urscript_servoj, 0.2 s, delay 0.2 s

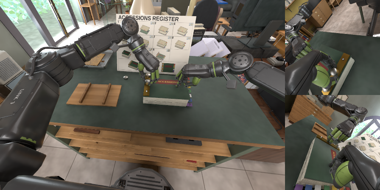R joints 81 53 -80 96 126 -49 -51, 496 -115 68, 8 35 -93, 20 91 36, 0, tips 21 44 80, 16 53 126, 6 44 75, -10 40 66, -20 34 61. L joints 90 21 -80 67 121 -87 -70, 496 34 82, 0 0 -100, 48 88 0, 21, tips 14 -28 124, 24 -63 126, 7 -65 125, -10 -43 56, -22 -42 50. Torso joints 330. Base. Head 7 49. Camera 99 8 436, 65 8 -75, 12 -99 0
servoj([1.4102, 0.9301, -1.3932, 1.6740, 2.1972, -0.8560, -0.8861]) # right
rq_move(255) # right
set_thumb([0.021, 0.044, 0.080]) # right
set_index([0.016, 0.053, 0.126]) # right
set_middle([0.006, 0.044, 0.075]) # right
set_ring([-0.010, 0.040, 0.066]) # right
set_little([-0.020, 0.034, 0.061]) # right
servoj([1.5687, 0.3627, -1.3887, 1.1728, 2.1128, -1.5249, -1.2277]) # left
rq_move(198) # left
set_thumb([0.014, -0.028, 0.124]) # left
set_index([0.024, -0.063, 0.126]) # left
set_middle([0.007, -0.065, 0.125]) # left
set_ring([-0.010, -0.043, 0.056]) # left
set_little([-0.022, -0.042, 0.050]) # left
set_torso([0.330])
set_base([0.000, 0.000, 0.0000])
set_head([0.1204, 0.8517])

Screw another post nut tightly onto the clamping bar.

servoj([1.4027, 0.9280, -1.4053, 1.6714, 2.1853, -0.8568, -0.8870]) # right
set_index([0.017, 0.048, 0.125]) # right
set_middle([0.006, 0.043, 0.074]) # right
servoj([1.7451, 0.5862, -1.6567, 1.6300, 1.8826, -0.9491, -0.2737]) # left
rq_move(182) # left
set_thumb([0.014, -0.026, 0.124]) # left
set_index([0.024, -0.068, 0.126]) # left
set_middle([0.006, -0.069, 0.125]) # left
set_ring([-0.010, -0.042, 0.059]) # left
set_little([-0.022, -0.040, 0.054]) # left
